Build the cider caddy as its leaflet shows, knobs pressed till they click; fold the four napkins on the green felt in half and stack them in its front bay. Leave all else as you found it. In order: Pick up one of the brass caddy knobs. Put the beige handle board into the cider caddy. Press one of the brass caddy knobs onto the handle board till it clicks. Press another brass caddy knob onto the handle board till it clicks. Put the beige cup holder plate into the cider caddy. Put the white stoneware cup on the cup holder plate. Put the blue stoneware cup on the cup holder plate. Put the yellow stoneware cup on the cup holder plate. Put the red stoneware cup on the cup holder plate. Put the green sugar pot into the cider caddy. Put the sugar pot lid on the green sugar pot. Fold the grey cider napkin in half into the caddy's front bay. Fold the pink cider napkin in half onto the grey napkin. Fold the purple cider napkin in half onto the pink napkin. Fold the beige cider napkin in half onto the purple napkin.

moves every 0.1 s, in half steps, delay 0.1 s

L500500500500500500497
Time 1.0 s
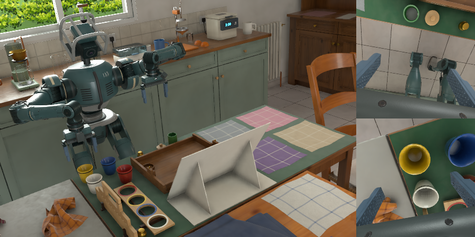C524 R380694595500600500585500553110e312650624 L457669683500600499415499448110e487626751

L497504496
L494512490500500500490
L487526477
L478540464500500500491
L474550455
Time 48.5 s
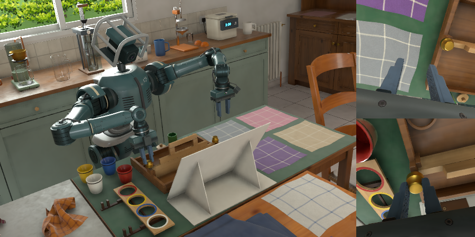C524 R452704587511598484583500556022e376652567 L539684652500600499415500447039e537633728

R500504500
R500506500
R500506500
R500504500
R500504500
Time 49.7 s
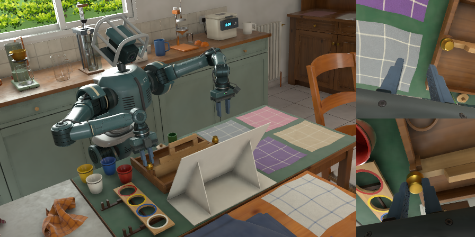C524 R452707588511598484583500556022e376654567 L539684652500600499415500447039e537633728

R500514500
R500518500
R500522500
R500528500
R500532500
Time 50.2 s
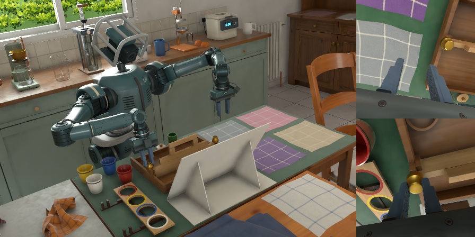C524 R452707588511598482583500556022e376654567 L539684653500600499415500447039e537633728

R500534500
R500538500
hold
R500540500
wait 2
R500536500
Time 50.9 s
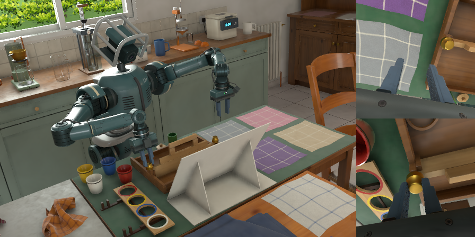C524 R452707587512598481583500556022e376654567 L539684653500600499415499447039e537633728

R500530500
R500522500
R500514500
R500508500
R500504500
R500500500
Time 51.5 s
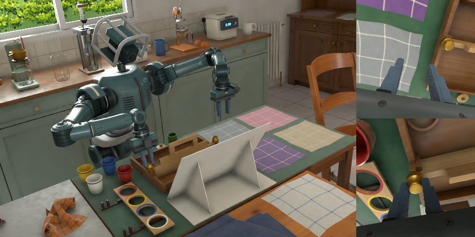C524 R452707587511598483583500556022e376654567 L539684652500600499415499447039e537633728

R500498500
hold
R500496500
hold
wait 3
R500496500498500499510
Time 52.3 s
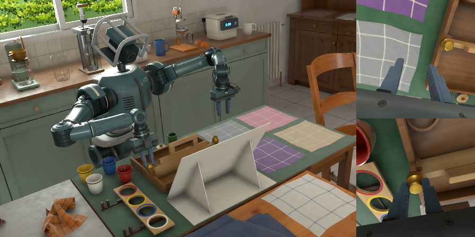C524 R452707587511598484583500556022e376654567 L539684652500600499415500447039e537633728

R500498500
R499500502500500500509
R499500502
R499486502502500501503
R497466501
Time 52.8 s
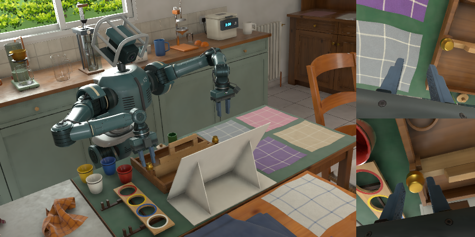C524 R452705588511598484583500556039e376653567 L539684652500600499415500447039e537633728

R497458501
R497464501
R498476499
hold
hold
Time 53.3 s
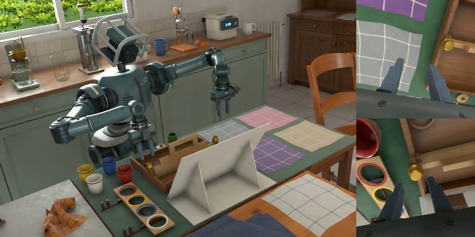C524 R451697588511598484583500556039e376650567 L539684652500600499415499447039e537633728

hold
R500500496501504498500
R498500490501512498500
R497502480503520499500
R496502473504526500500
R495502470504532500500
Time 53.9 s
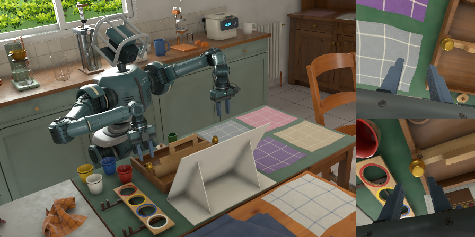C524 R451698585510598484589499546039e375651567 L539684652500600499415499447039e537633728

R495502470504534500500e493496501
R496502469505534498500e490492502
R496500469504534497500e495498502
R494500468503534499500
R494502468504534500500
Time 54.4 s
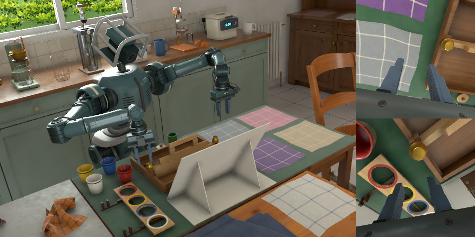C524 R449698575505599486599497513039e373650568 L539684652500600499415500447039e537633728

R496502469505534498500
R496500469505532498500
R496500469504532500500
R496502469504534500500
R495502470503534499500
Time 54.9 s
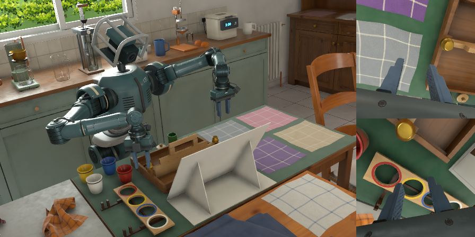C524 R448698567502599490598496481039e372651568 L539684652500600499415500447039e537633728

R495502470503534499500
R496502469505534498500
R496502469505532498500
R496500469504532500500
R497500471504534500500
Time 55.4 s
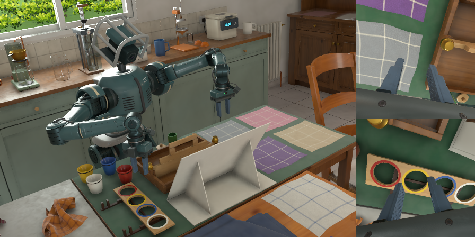C524 R447699559501600493588496454039e372652568 L539684652500600499415500447039e537633728

R498500470503534499500
R496502469503532499500
R496502469505532498500
R498502470505532498500
R498504470503530499500e507494499
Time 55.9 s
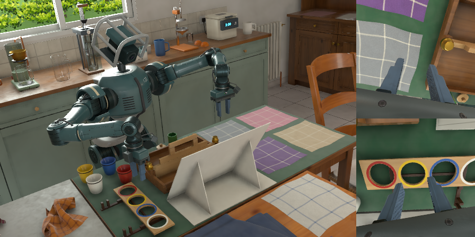C524 R446699550500600498569499428039e373652568 L539684652500600499415500447039e537633728

R498510470503526499500
R500518466503518499500
R501528467
R501526476500502500500
R501518485
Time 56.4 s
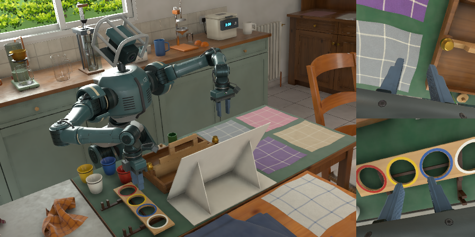C524 R446704541500600501556501417039e375653567 L539684652500600499415500447039e537633728

hold
R501502498
hold
R500500500
R500502500
R500508500
R500516500
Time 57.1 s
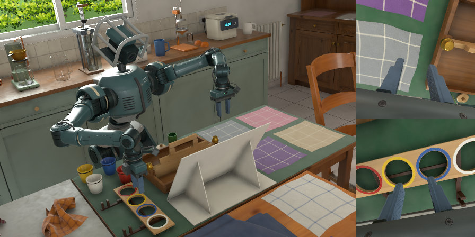C524 R446705541500600500556500417039e376654567 L539684652500600499415500447039e537633728

R500530500
R500542500500500500497
R500548500
R500548500
R502544501
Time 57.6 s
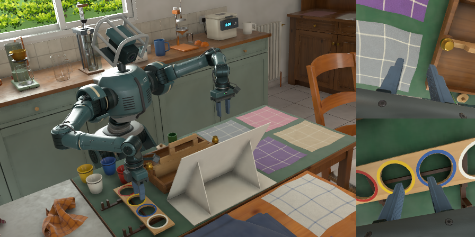C524 R446716541500600500556500417039e376658567 L539684652500600499415500447039e537633728

R502538501
R500534500
R500530500
R500520500
R500514500
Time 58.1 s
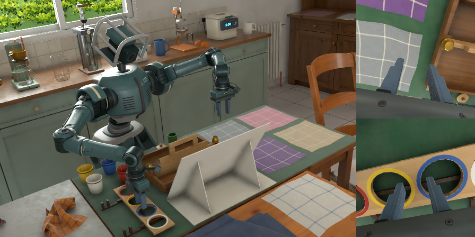C524 R446725541500600501556500417036e377661567 L539684652500600499415500447039e537633728

hold
hold
hold
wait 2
R498498499
hold
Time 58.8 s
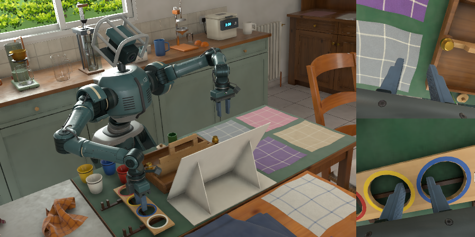C524 R446726541500600500556500417036e377661567 L539684652500600499415500447039e537633728

hold
hold
R500500500500500500464
hold
hold
hold
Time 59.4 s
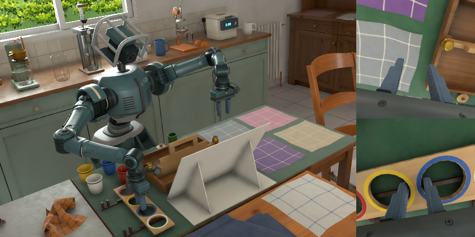C524 R446726541500600500556500417022e376661567 L539684652500600499415500447039e537633728

hold
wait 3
R500494500
R500486500
R502472501
R502460501
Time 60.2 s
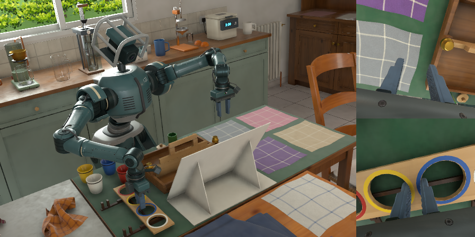C524 R446724541500600500556500417016e376660567 L539684652500600499415500447039e537633728

R499446502
R499436502
R498432504
R499432506500502500500
R501444507500508500500
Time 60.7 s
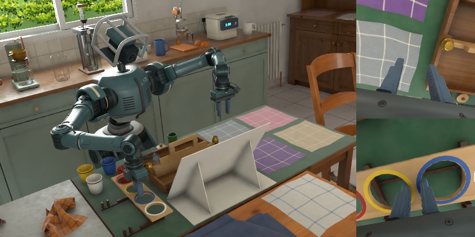C524 R446710541500600500556500417016e375656567 L539684652500600499415500447039e537633728

R503462508500516500500
R503482511500522500500e502486501 Le500500500
R505492512500528500500
R505498512500530500500
R507500513500530500500
